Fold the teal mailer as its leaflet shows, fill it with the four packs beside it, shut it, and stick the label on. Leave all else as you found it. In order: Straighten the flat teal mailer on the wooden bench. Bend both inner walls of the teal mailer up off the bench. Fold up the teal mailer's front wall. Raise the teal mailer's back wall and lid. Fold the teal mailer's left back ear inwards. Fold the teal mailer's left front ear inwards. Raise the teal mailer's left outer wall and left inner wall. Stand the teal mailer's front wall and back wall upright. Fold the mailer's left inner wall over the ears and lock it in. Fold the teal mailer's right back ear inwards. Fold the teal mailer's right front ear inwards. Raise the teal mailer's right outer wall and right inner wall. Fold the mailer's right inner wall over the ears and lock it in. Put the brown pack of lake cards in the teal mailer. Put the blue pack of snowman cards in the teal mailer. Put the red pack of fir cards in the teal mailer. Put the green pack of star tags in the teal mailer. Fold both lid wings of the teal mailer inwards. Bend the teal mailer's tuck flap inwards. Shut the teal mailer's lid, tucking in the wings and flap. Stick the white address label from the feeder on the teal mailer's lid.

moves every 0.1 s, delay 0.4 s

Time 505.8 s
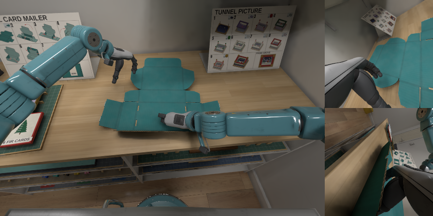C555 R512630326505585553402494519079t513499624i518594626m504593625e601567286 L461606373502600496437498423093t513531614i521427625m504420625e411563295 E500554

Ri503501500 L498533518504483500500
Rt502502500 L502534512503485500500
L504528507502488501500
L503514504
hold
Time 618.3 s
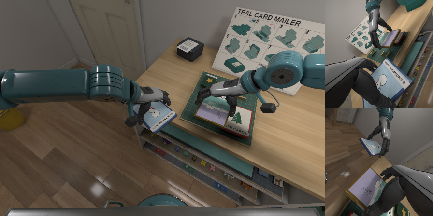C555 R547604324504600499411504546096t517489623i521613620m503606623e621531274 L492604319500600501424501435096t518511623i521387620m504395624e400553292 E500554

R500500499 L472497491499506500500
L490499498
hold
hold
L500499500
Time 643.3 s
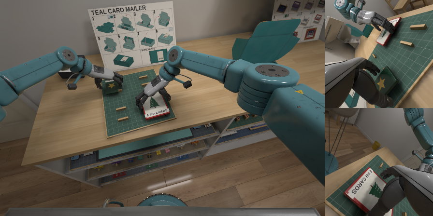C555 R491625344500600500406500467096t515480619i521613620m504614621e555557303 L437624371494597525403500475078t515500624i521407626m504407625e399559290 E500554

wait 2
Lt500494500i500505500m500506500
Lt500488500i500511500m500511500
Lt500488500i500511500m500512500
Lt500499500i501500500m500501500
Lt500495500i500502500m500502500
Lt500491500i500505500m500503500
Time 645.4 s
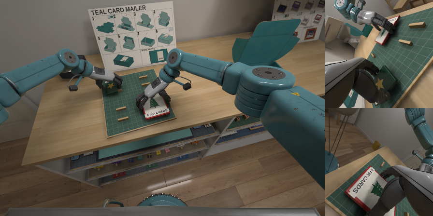C555 R491626344500600500405500467096t515481619i521613620m504612622e554558302 L437626371494597525403500475054t515487624i521418625m504418625e400560290 E500554

hold
Rt500505501
hold
Rm500495501
hold
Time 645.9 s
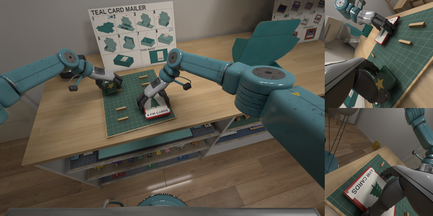C555 R491626344500600500406500467096t516486622i521613620m504605623e554558302 L437626371494597525403500475054t515487624i521418625m504418625e400560290 E500554

hold
Rt501514503m500491501
Rt501515503
hold
Rt499512503m501490501
hold
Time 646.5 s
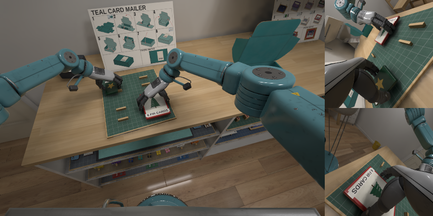C555 R491626344500600500406500467096t517487622i521613620m504605623e554558302 L437626371494597525403500475054t515487624i521418625m504418625e400560290 E500554

Rt498511502
Rm501489501
hold
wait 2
R500494500 L500494500
R500487500e506490503 L500486500e494489500
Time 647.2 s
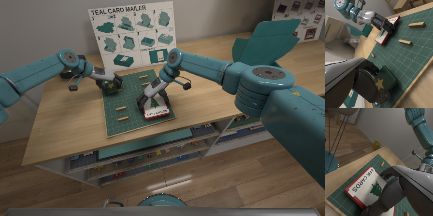C555 R491626344500600500405500467096t518490623i521613620m503606623e554558302 L437626371494597525403500475054t515487624i521418625m504418625e400560290 E500554

R501477499e513484504 L501476498
R505471496500502500500e522481505 L503469493499499500500
R514471490500508500500e542479503 L509469480497497499500
R523475483500514500500e556477499 L516472468496496498500
R530480478500517501500e561476493 L520478459495495498500
R533483475499518501500 L521483455494495498500
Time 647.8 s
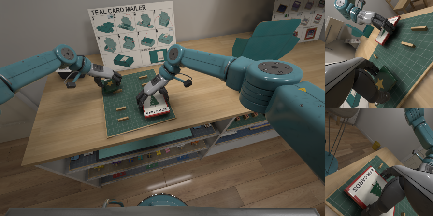C555 R491621344500600500406501467096t518491623i521613620m503607623e556554303 L437620371494597525403500475054t515487624i521418625m504418625e398556289 E500554

R534487472499518500500 L522488453494495497500
R534491472499518500500 L523489453494495497500
R535492472499518500500 L523489453494495497500
R536493471499518500500e541476474 L523490453494495498500
R535493471499518500500e536478473 L523490453494495498500
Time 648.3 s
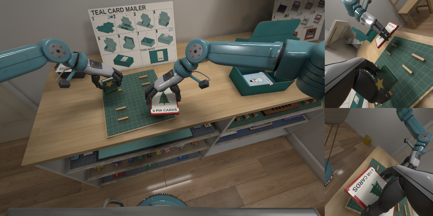C555 R503609336500600501400500491096t518491623i521613620m503607623e584542302 L445607354494598518405500468054t515487624i521418625m504418625e385547281 E500554

R534492472499518500500 L522490453494495497500
R535493472499518500500 L522491453493495497500e495495494
R534493474500518500500 L522490455494495498500
R522495483500512500500 L514493471496497499500
L505498489
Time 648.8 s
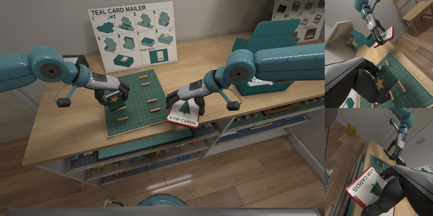C555 R522604321500600501403500525096t518491623i521613620m503607623e607530289 L457601328497600508409501459054t515487624i521418625m504418625e379543274 E500554

hold
R499500501
L501499500
B501496500
B503491501
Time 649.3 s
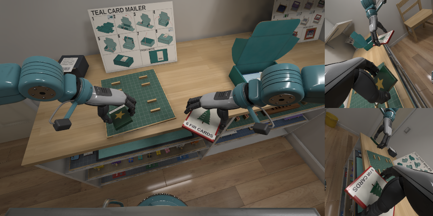C555 R535601311500600501412499547096t518491623i521613620m503607623e620529275 L465598311500600501412500453054t515487624i521418625m504418625e377541272 E500554

B505484503
B507477504
B509470505
B511464506
B512458506
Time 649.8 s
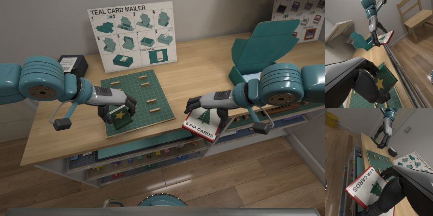C555 R535601311500600501412500547096t518491623i521613620m503607623e621529275 L465598311500600500412500453054t515487624i521418625m504418625e378541272 E500554

B514453507
B516448508
B517444509
B518440509
B519437510
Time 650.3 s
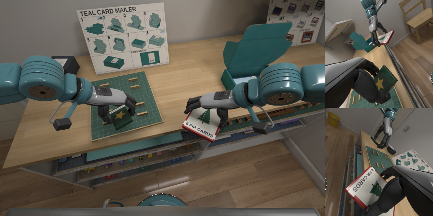C555 R535601311500600500412500547096t518491623i521613620m503607623e620529275 L465598311500600500412500453054t515487624i521418625m504418625e378541272 E500554

B520435510
B520434511
B520433511
B520433511
B521433510
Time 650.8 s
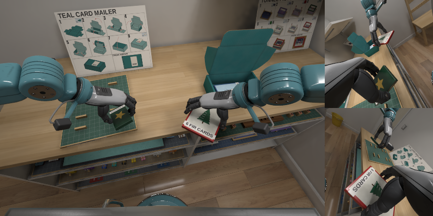C555 R535601311500600500412500547096t518491623i521613620m503607623e620529275 L465598311500600500412500453054t515487624i521418625m504418625e377541272 E500554

B520434510
B519436510
B519440510
B518443509
B516447508
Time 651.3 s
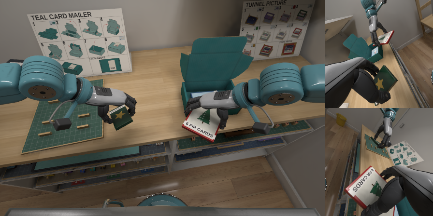C555 R535601311500600500412500547096t518491623i521613620m503607623e624529277 L465598311500600500412500453054t515487624i521418625m504418625e381541273 E500554

B514451507
B513456507
B512462506
B510468505
B508474504
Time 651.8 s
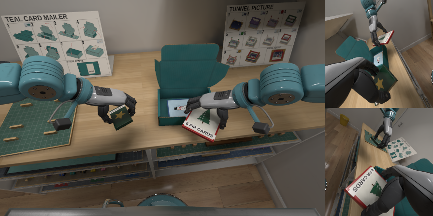C555 R535602311500600500412500547096t518491623i521613620m503607623e620529275 L465598310500600500412500453054t515487624i521418625m504418625e377541272 E500554

B505481503
B503488502
B502494501
hold
hold
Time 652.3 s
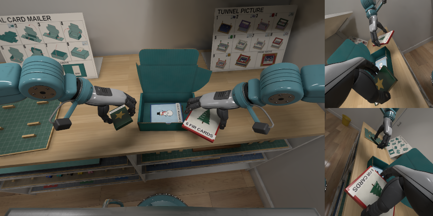C555 R535602311500600500412500547096t518491623i521613620m503607623e620529275 L465598311500600500412500453054t515487624i521418625m504418625e377541272 E500554

hold
hold
hold
R492500503500507500500 L487502503500493500500
R483500507500515500500 L473505506500487500500
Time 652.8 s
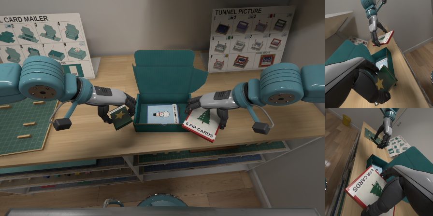C555 R535602311500600500412500547096t518491623i521613620m503607623e620529275 L465598311500600500412500453054t515487624i521418625m504418625e377541272 E500554

R478500508500518500500 L466506507500484500500
R478500509500519500500 L467506507500484500500
R479500509500519501500 L468506507500484500500
R479500509500519501500 L467506508500484500500
R479500509500519500500 L467506508500484500500
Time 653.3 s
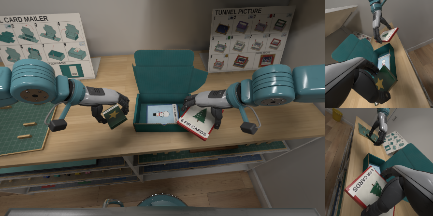C555 R531602313500600500419500558096t518491623i521613620m503607623e618530278 L458599312500600500418500443054t515487624i521418625m504418625e375542268 E500554

R479500509500518500500e472504522 L469506507500486501500
R479500509500518501500e471503520 L481503504500491501500
R479500508500518501500 L493501501
R479500508500519500500
R479500509500519500500
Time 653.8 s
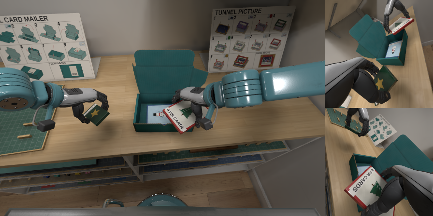C555 R520602317500600500444500583096t518491623i521613620m503607623e606535290 L441602316500600500438500421054t515487624i521418625m504418625e369542255 E500554

R479500509500518500500
R480501508500518500500
R481503509500517501500
R484506511500516501500e470507507
R490515517501510500500e479508504
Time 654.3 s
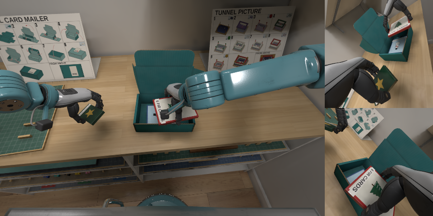C555 R509602322499600499471500596096t518491623i521613620m503607623e589538300 L437603317500600500443500418054t515487624i521418625m504418625e368542252 E500554

R495522521e488511502
R498517515e496509500
Re499503500
hold
hold
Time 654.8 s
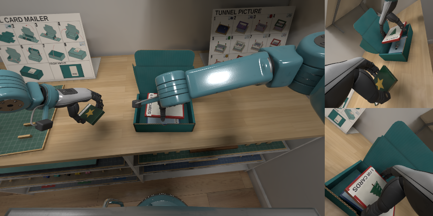C555 R501605328498600500500500600096t518491623i521613620m503607623e574542304 L437603317500600500443500418054t515487624i521418625m504418625e368542252 E500554

hold
hold
L500500500
R499500499
hold
hold
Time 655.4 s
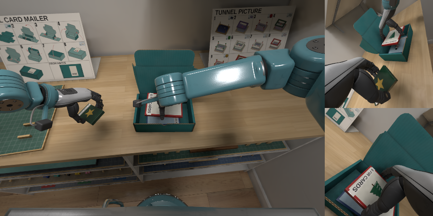C555 R500610331498600500499500600096t518491623i521613620m503607623e572544304 L437603317500600500443500418054t515487624i521418625m504418625e368541252 E500554

hold
R500507500500500498500
R501514500500500497500
R501517500
R500517501
R500521500
R500525500
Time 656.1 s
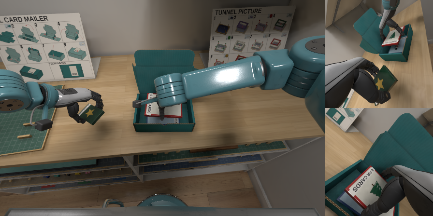C555 R500611331499600500499500600096t518491623i521613620m503607623e571544304 L437603317500600500443500418054t515487624i521418625m504418625e368542252 E500554

R500522500e496510499
R500516500
R500508500
Lt499490499i499507500
hold
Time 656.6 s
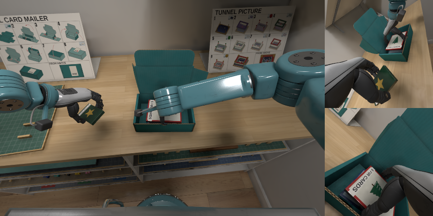C555 R500620331501600500499500600096t518491623i521613620m503607623e570551304 L437603317500600500443500418054t515487624i521418625m504418625e368542252 E500554

hold
Rt500501500m500507499
Rt500501500m500509498
Rt500499500m500509498
Rt500499500m500506499
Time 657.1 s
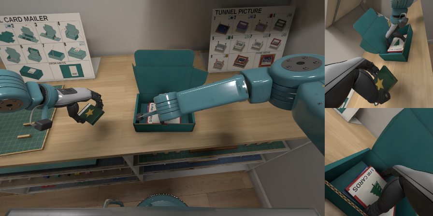C555 R500626331501600500499500600096t518491623i521613620m503607623e569552303 L437603317500600500443500418054t514487624i521418625m504418625e368541252 E500554

Rm500500501
R500500500m500496501
Rm500493502
Rm500495501
Rm500499501
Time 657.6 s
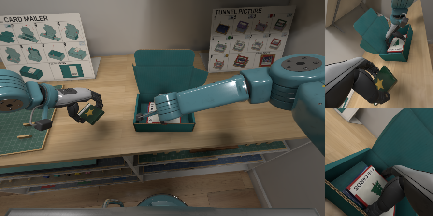C555 R500626331501600500499500600096t518490623i521614620m503616622e569553303 L437603317500600500443500418054t514487624i521418625m504418625e368541252 E500554

Rm501500501
hold
Rm501500501
R500497500 Lt501489499i500506500
R500483500m499500500
R500466499
R500457492e505474503
R503458485499499500500
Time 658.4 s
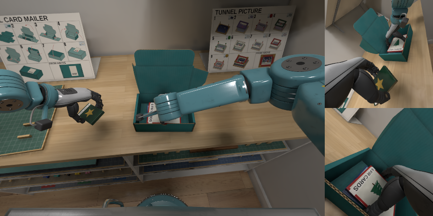C555 R500626331501600500499500600096t518490623i521613620m504611624e569553303 L437603317500600500443500418054t514487624i521418625m504418625e368541252 E500554

R520468481499494500500m501500500
R539480481500489500500 L504500501
R553490486500486500500e564485479 L522500503501497502500
R559496490499484500500e570487468 L541499506503495505500
R561498492499483500500e572491457 L551499507503494506500
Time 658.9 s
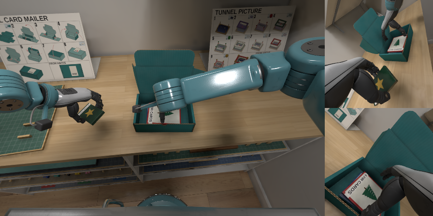C555 R500610328501600500499500600096t518491623i521613620m503612624e572543304 L437603317500600500443500418054t514487624i521418626m504418625e368541252 E500554

R562499492499483500500e568492448 L553499507503494506500e537509558
R562499492499483500500e561492440 L552499507504494506500e544508556
R562498492500483500500e552494434 L552499507504494506500t502490499e551508553
R562499492500483500500e543497432 L552500507503494505500e557508547
R557499493500484500500 L552499507503494505500
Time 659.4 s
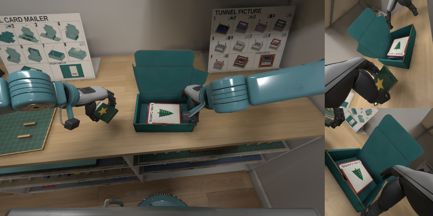C555 R524604322501600500476500597096t518491623i521613620m504612624e605537291 L448603319495600502446499416054t514487624i521418626m504418625e375545268 E500554

R536498497500490500500 L552499507503494506500
L552500507503495506500
L550502509503495506500e565502520
L545506511503495505500e559501513
R500500500500500500500 L530515516503497503500
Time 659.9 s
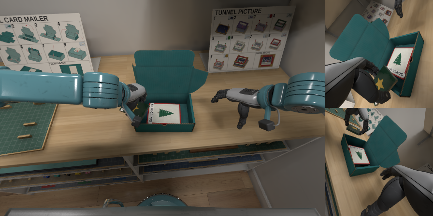C555 R559603317500600500445500584096t518490623i521613620m504612624e630535257 L478603323483598507458499409054t516487624i521418626m504418625e402549294 E500554

L513522520
L502517514
R500500500 L499507505
hold
hold
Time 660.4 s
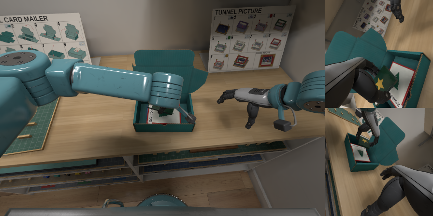C555 R562603317500600500443500582096t518490623i521613620m504612624e631535254 L501604328473596509466499406054t516487624i521418626m504418625e433551303 E500554

hold
Lt499490499m500504500
hold
L499500500
hold
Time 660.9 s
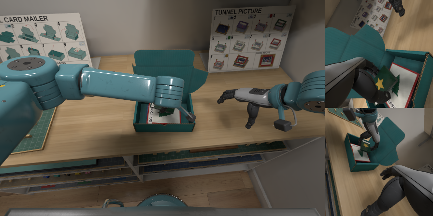C555 R562602317500600500443500582096t518490623i521613620m504612624e632535254 L502610333473596510466500406054t516487624i521418626m504418625e434553303 E500554

hold
hold
L501506499499499498500
L502512498498499496500
L501514499498500496500
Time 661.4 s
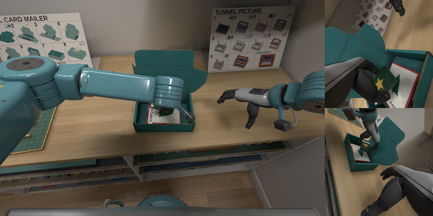C555 R562603317500600500443500582096t518490623i521613620m504612624e632535254 L502610333473596510466500406054t515487624i521418626m504418626e433553303 E500554

L500514500
L500515500
L501516499
L501514500
L500511500
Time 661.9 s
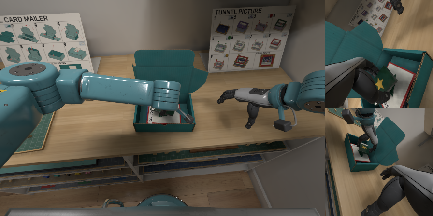C555 R562603317500600500443500582096t518490623i521613620m504612624e632535254 L502614332477597508467500406054t515487624i521418626m504418626e432556302 E500554

L499506500
hold
hold
L500501500t500495500i500503500m500502500
Lt500501500i500501500m500501500
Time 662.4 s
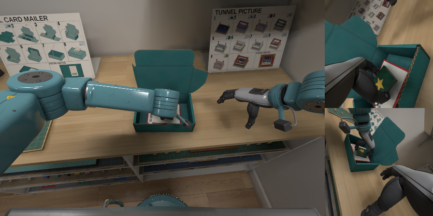C555 R562603317500600500443500582096t518490623i521613620m504612624e632535254 L503621332477597508466500406054t515487624i521418626m504418626e433560301 E500554

Li500499500m500499500
Lt500501500i500498500m500498500
Lt500501500i500497500m500497500
Lt500502500i500496500m500497500
Lt500507500i500492500m500495500
Lt501506500i500491500
Li501492500
Li501495500
Li501497499
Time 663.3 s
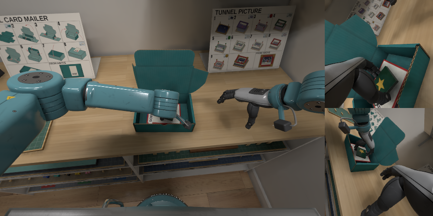C555 R562603317500600500443500582096t518490623i521613620m504612624e632535254 L503621332478597508466500406059t514490624i521416626m504415626e432561301 E500554

hold
Li500500499
Li500501500
Li500502500
Rt497500500i500495503m500490501 L500492500i500503501e500492502
Rt497505501i500490505m500484501 L500476500e499484504
Rt497506501i500489505 L500463493i500503501e497481505
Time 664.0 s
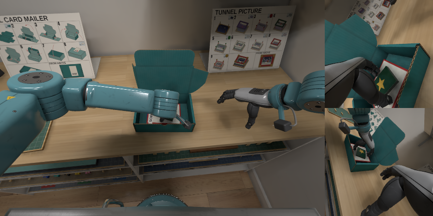C555 R562603317500600500443500582096t518490623i521613620m504612624e632535254 L502622332477597508467500406072t515496624i521406625m504411626e433561301 E500554

Ri500489503m500489500 L500460480e497482505
Ri500492502m500489500 L496466478500506502500i500502500
Rt500505500i500490501m500489500 L489476487500518505500
R499498504501493501500t500510500i500487500m500495500 L483484497500526506500
R498494512503482503500t500512500m500496500 L480487500500528506500
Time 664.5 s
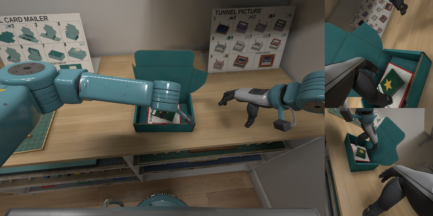C555 R562603317500600500443500582090t515495624i521604624m504597625e632535254 L502611330478597508466500406070t515496624i521410626m504411626e432556302 E500554

R498491519505474505500t500501500i500502500m500499500 L481488500500528507500e466480493
R499490522506472506500t500508500i500498500m500495499 L482488500500528507500e468479492
R498490522506471506500t500503500i500496500m500499500 L482488501500528506500e469481490
R497490522506471506500t500508500m500498500 L481488501500528506500e470483488
R497489522507470506500t500500499i500500499m500501501e489511524 L480487501501528506500e473482487
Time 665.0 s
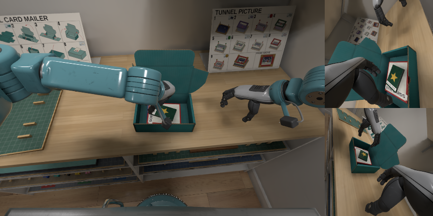C555 R562601320497600502430496571065t515506624i521587625m504586625e631534255 L495600325474595518434496425069t515496624i521411626m504411626e420546302 E500554

R497489522507470506500t500499500i500499500 L480488500501528507500
R497490522506470506500t500498500 L481488501500529507500
R497489523507470506500 L481488503500529507500
R497489523507470506500 L481489506500529507500
R498490523507471505500 L481490507500529507500
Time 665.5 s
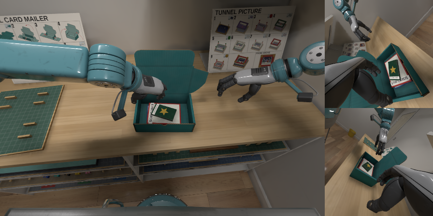C555 R560596332483598508405482525059t515511624i521586625m505584625e627535264 L485593326476591532407487467069t515496624i521411626m504411626e404536296 E500554

R498491522506472505500 L483491508501528506500
R498492520505475504500 L485493508501525506500
R499493518505478504500 L486494509500522506500
R500495512503485502500 L486494511500524506500
R500498505501493500500 L485494514501527506500
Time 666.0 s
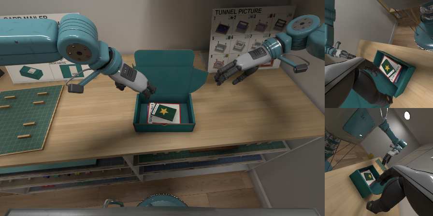C555 R558590344468595506409471470060t515509624i521584625m504584626e614541283 L475587329485589543405475518069t515496624i521411626m504411626e395530290 E500554

L484494515501528507500
L484493516501529507500e509496506
L486493516501529507500
L488494516501529507500
L492496515501528507500
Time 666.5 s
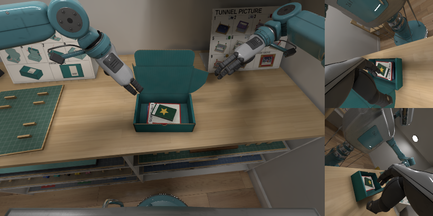C555 R557587350462592501423469444060t515509624i521584625m504584626e594543297 L468583335497587548425466557069t515496624i521411626m504411626e394530290 E500554

L497497516501526507500
L508498517500518505500
L521501517
L530503516e533497513
L532504514501500500500
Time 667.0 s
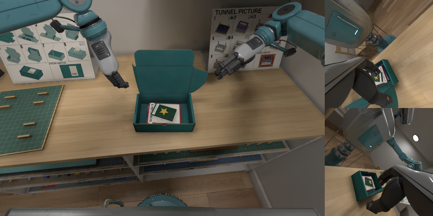C555 R557587350462593501423469444060t515509624i521584625m504584626e594542297 L462580343512588547468459585069t515496624i521411626m504411626e401529294 E500554

L523503509
L510502503
hold
hold
R486500501 L501507502t500499500m500501500
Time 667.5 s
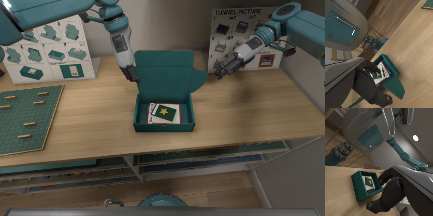C555 R557587350462593501423469444060t515509624i521584625m504584626e593543298 L475582351515588545480458589069t515496624i521411626m504411626e417529301 E500554

R471501501 L502515505t500495500i500506500m500505500
R464502501500501500500 L501520506i500509500
R464502502 L501519506t500495500i500504500m500505500
R465501502 L501517505501498499500t500495500i500504500m500505500
R466501501 L500515505501496498500
